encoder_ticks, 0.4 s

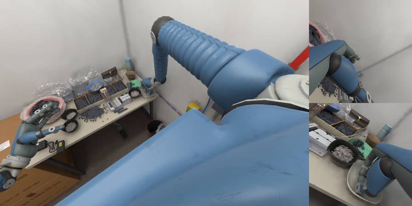R joints 94 12 -13 76 -38 31 33, 773 -474 7, 8 1 -100, 100 2 8, 0, tips 30 62 176, 33 89 179, 11 70 105, -18 67 93. L joints 92 26 10 89 -74 86 93, 682 174 290, 8 -99 13, -100 -8 -3, 154, tips 26 17 196, 37 -167 199, 7 -168 200, -22 -169 194. Torso joints 408. Camera 85 -47 817, 51 -39 -77, -60 -80 0
3117,2181,1896,2907,1613,2399,2421,0,30,62,176,33,89,179,11,70,105,-18,67,93,3096,2344,2165,3057,1202,3021,3105,154,26,17,196,37,-167,199,7,-168,200,-22,-169,194,408

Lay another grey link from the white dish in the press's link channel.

3147,2181,1891,2938,1608,2399,2418,0,30,65,175,34,86,177,11,70,105,-18,68,93,3096,2344,2164,3058,1202,3021,3104,154,26,17,196,37,-167,199,7,-168,200,-22,-169,194,408
